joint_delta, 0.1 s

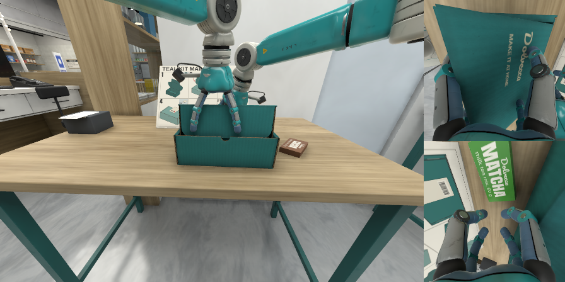R joints 88 28 -82 51 -90 57 91, 677 -100 69, 36 20 -91, -64 76 -8, 36, tips 0 -25 123, 25 0 123, 0 25 123, -25 0 123. L joints 100 13 -82 60 -88 79 104, 533 -44 113, 15 -2 -99, 79 60 11, 126, tips 0 73 123, 73 0 123, 0 -73 123, -73 0 123. Torso joints 367. Base. Head -4 24. Camera 169 -6 212, 91 -7 -41, -7 -100 0

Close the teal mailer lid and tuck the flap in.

R500499499501499500502501t500500500i502500500m500501500r500500500 L493489500478512511484492t500498501i497500502m500503501r503500501 B500500500
